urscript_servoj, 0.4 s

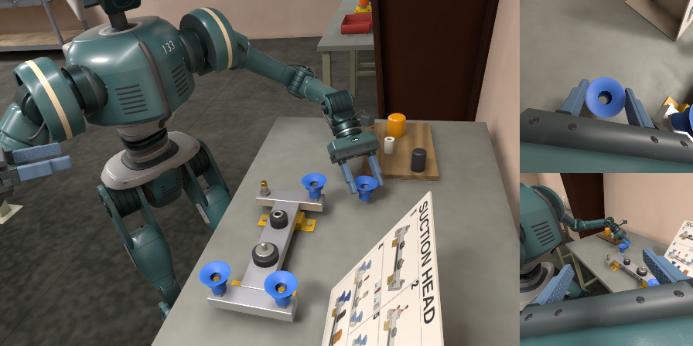R joints 2 50 37 120 -42 91 -52, 304 -274 1187, 11 98 -18, 98 -7 20, 110. L joints 17 51 -21 110 -129 57 5, 527 271 914, 65 -30 -70, -42 -91 0, 56. Torso joints 418. Base. Camera 984 -350 1500, -67 48 -57, 64 75 -13
servoj([0.0386, 0.8803, 0.6470, 2.0913, -0.7356, 1.5818, -0.9143]) # right
rq_move(0) # right
servoj([0.3013, 0.8914, -0.3741, 1.9238, -2.2532, 0.9950, 0.0958]) # left
rq_move(126) # left
set_torso([0.418])
set_base([0.000, 0.000, 0.0000])

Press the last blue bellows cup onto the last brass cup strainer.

servoj([0.3144, 1.0610, -0.3065, 2.1203, -1.8917, 1.0654, -0.1096]) # left
rq_move(147) # left
set_base([0.000, 0.000, 0.0001])
